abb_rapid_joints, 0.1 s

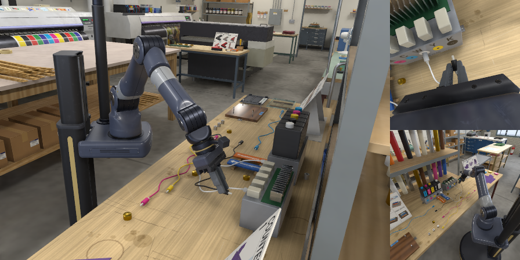R joints 63 54 59 22 44 -43, 415 -570 88, 42 -26 -87, -53 -85 -1, 13. Torso joints 523. Base. Camera 249 -1365 585, 9 93 -37, 100 -8 4
MoveAbsJ [63.0,53.6,58.8,21.8,43.8,-43.3], vmax, fine, tool0;
g_MoveTo 13.0;
Set_torso [523.4];
Set_base [0.0,0.0,0.0];

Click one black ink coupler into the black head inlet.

MoveAbsJ [63.3,58.1,53.5,22.8,45.6,-46.3], vmax, fine, tool0;
g_MoveTo 0.0;
